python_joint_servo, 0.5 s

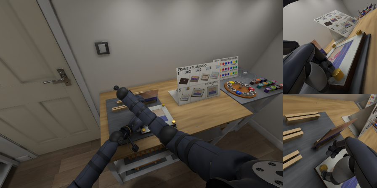R joints 43 -1 -33 70 -18 -106 83, 627 -135 77, 1 0 -100, 47 -88 1, 40, tips 15 19 124, 24 74 125, 6 75 125, -10 40 66, -22 39 59. L joints 19 7 -48 88 46 -24 -28, 492 -154 38, 32 -52 -79, -42 68 -61, 0, tips 21 -44 80, 17 -48 125, 6 -43 75, -10 -40 66, -22 -39 60. Torso joints 727. Base. Camera 127 -23 646, 72 -21 -66, -28 -96 0
right.servo_j([0.746, -0.026, -0.568, 1.216, -0.306, -1.846, 1.447])
right.gripper.move(0.040)
right.move_thumb(0.015, 0.019, 0.124)
right.move_index(0.024, 0.074, 0.125)
right.move_middle(0.006, 0.075, 0.125)
right.move_ring(-0.010, 0.040, 0.066)
right.move_little(-0.022, 0.039, 0.059)
left.servo_j([0.325, 0.120, -0.841, 1.530, 0.801, -0.411, -0.494])
left.gripper.move(0.000)
left.move_thumb(0.021, -0.044, 0.080)
left.move_index(0.017, -0.048, 0.125)
left.move_middle(0.006, -0.043, 0.075)
left.move_ring(-0.010, -0.040, 0.066)
left.move_little(-0.022, -0.039, 0.060)
torso.move(0.727)
base.move(0.000, 0.000, 0.000)

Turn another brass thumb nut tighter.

right.servo_j([1.105, -0.042, -0.748, 0.792, -0.014, -1.729, 1.516])
right.move_thumb(0.014, 0.019, 0.124)
right.move_little(-0.021, 0.039, 0.059)
left.servo_j([0.244, 0.143, -0.758, 1.757, 0.660, -0.597, -0.382])
left.move_thumb(0.022, -0.044, 0.080)
left.move_index(0.018, -0.041, 0.122)
left.move_middle(0.006, -0.043, 0.074)
left.move_ring(-0.010, -0.040, 0.067)
left.move_little(-0.022, -0.039, 0.061)
torso.move(0.726)
